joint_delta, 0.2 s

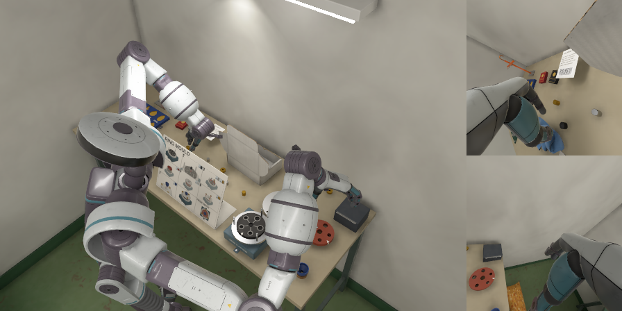R joints 99 35 -49 106 56 -108 52, 724 -124 1328, 0 0 -100, 100 0 0, 119, tips 21 -14 152, 30 130 154, 6 130 155. L joints 43 106 -68 134 59 -93 132, 210 606 921, -40 -5 -92, 14 -99 -1, 18, tips 21 -31 153, 23 -85 155, 9 -55 93. Torso joints 516. Base. Camera 388 -939 2440, 2 69 -72, 100 -7 -4

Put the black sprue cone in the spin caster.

Rt500500500 L482481473470511518535499t501501500i500500500m500500500 B500500500
